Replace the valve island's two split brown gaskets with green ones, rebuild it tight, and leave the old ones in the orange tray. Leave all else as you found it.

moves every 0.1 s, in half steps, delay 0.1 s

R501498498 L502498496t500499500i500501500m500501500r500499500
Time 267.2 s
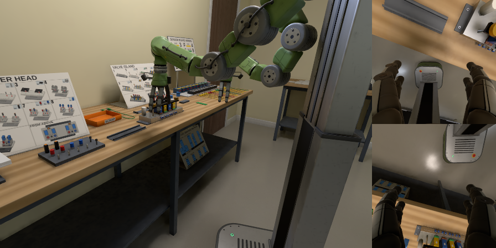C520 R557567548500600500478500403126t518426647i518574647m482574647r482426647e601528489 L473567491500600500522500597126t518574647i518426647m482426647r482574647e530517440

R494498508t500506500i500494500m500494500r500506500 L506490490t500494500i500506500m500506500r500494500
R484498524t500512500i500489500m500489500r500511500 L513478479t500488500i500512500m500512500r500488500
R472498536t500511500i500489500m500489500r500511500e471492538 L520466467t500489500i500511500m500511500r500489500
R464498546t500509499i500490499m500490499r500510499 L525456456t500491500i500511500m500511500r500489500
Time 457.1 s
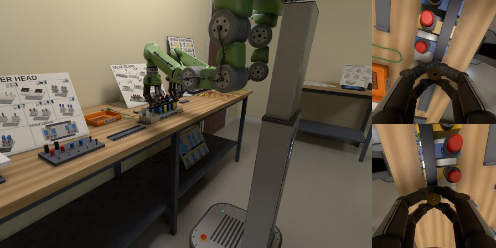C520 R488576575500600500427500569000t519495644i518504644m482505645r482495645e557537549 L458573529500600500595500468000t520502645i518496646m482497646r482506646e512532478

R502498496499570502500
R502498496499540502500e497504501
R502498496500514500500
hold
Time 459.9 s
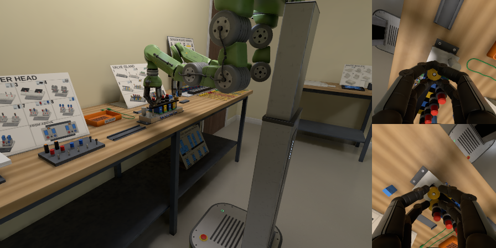C520 R488571575500600500519500402016t518484647i518516647m482516647r482483647e558527548 L459575530500600500402500521000t520501644i518495647m482498646r482506646e513528477

R499500497502382501500e498502499 L497504497499618502500e500500500
R501500498500382500500e497504501 L497504497500618500500e497504501
R500498500500380500500e499500502 L497504497500620500500e497504501
R500498500502380501500e500498500 L496504498499618502500t498493497e500500500
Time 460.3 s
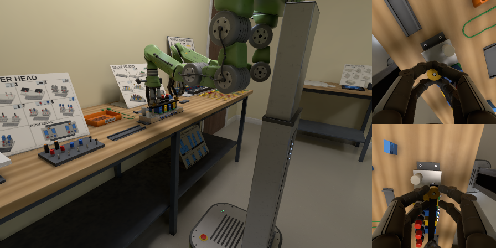C520 R488571575500600500588500452016t518484647i518516647m482516647r482483647e558527548 L459575529501600500452500588000t520501644i518495647m482498646r482506646e513528477

R501498498502382501500e500498500 L496504498499618502500e500502500
R501500498500382500500e500500500 L499504497500620500500e498504499
R500500500500382500500e497504501 L498504499500616500500
R500502500500382500500 L498504499500596500500e501500498
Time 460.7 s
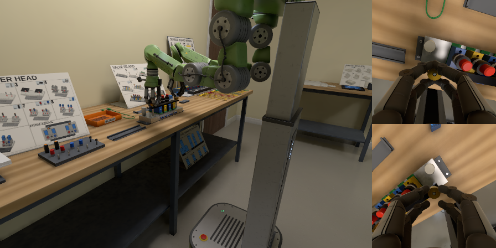C520 R488571575500600500588500548016t518484647i518516647m482516647r482483647e558526548 L459575529500600500545500589000t520501645i518495647m482498646r482506646e513528477

R501506498500386500500t500504500i500497500m500497500r500503500e500504500 L499504497500574500500
R501514498500410500500t500506500i500495500m500494500r500505500 L499504497500542500500
R500520500500440500500t500506500i500495500r500505500
R500518500500470500500t500506500i500495500m500494500r500506500
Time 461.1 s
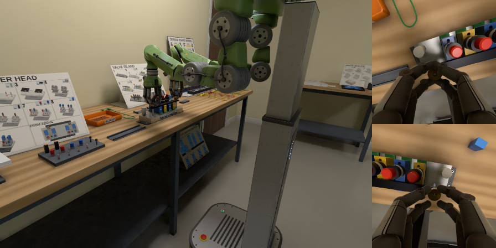C520 R488572575500600500538500593011t518488647i518514647m482514647r482486647e558527548 L459575529500600500578500562000t520502645i518495647m482498645r482506646e513528477

R503514499t500506500i500495500m500494500r500506500
R501508498i500495500m500494500r500506500 L500504500
R501506498500504500500t500502499i500498499m500497499r500502499
R500504500500526500500t499505497i500492496m500492496r500507496
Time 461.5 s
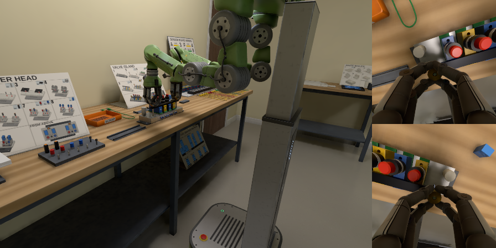C520 R488575575500600500525500597000t519494648i518510647m482509648r482492647e559528548 L459575529500600500579500561000t520502645i518496647m482498645r482506646e513528477

R500504500500554500500t499509495i500486493m500486493r500513493 Li500517491
R501502498500584500500t499513494i500483492m500482491r500517492
R501500498500606500500t500510495i500487494m500485493r500513494
R501500498500614500500t499508497i500489496m500488495r500510496
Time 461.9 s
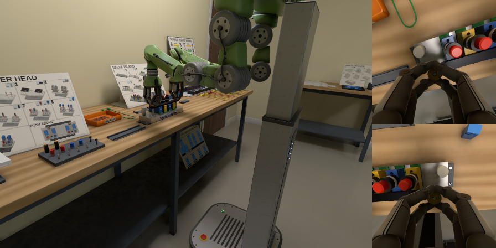C520 R488576575500600500566500575000t519496646i518506645m482506646r482495645e558530548 L459575529500600500579500561000t520502645i518495646m482498645r482506646e513528477

R501500498500616500500t499508496i500488495m500486494r500511495
R501500498500616500500t499509496i500486494m500485493r500513494
R501500498500616500500t499510495i500485493m500484492r500514493e497510501
R501500498500618500500e500502500
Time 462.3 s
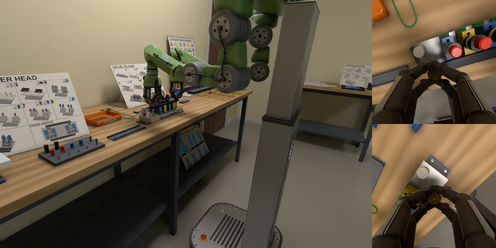C520 R488576575500600500600500499000t520497646i518506646m482505646r482495645e557535549 L459575529500600500579500561000t520502645i518495646m482498645r482506646e513528477

R501500498500618500500e500498500
R501500498500616500500e500500500
R501500498500616500500e500500500
R501500498500616500500
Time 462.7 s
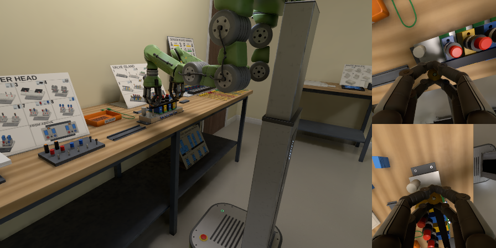C520 R488576575500600500564500423000t520497646i518505645m482505646r482495645e558535549 L459575529500600500579500561000t520502645i518495646m482498645r482506646e513527477

R501500498500616500500e496504500
R501500498498616499500e497498501
R500500500498616499500e500494500 Le499502502
R501500498500616500500e498500499
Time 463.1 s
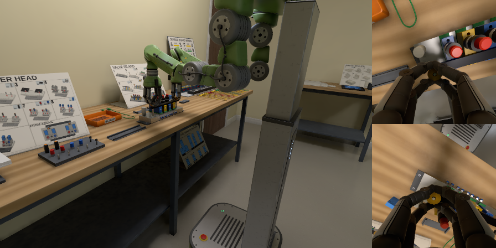C520 R488576575500600500494500400000t520497646i518505645m482505646r482495645e557536549 L459575529500600500579500561000t520502645i518495646m482498645r482506646e513527477

R501500498500616500500e498502499
R501500498500616500500e498502499
R501500498500616500500e498500499
R501500498500616500500e500500500
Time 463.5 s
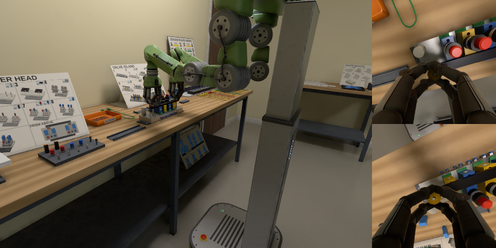C520 R488576575500600500414500449000t520497646i518505645m482505646r482495645e557536549 L459575529500600500579500561000t520502645i518495646m482498645r482506646e513528477

R501500498499616502500e500500500
R501500498499616502500e500500500
R501500498500616500500e498504499
R501500498500616500500
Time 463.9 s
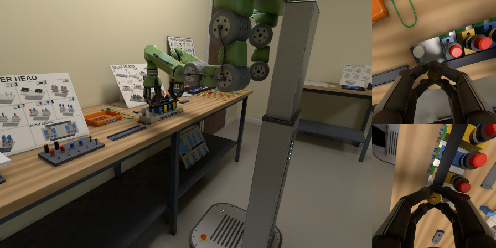C520 R488576575500600500405500532000t520497646i518505645m482505646r482495645e557536549 L459575529500600500579500561000t520501645i518495646m482498645r482506646e513528477

R501500498500612500500
R501500498499594502500
R501500498499570502500
R501500498500540500500
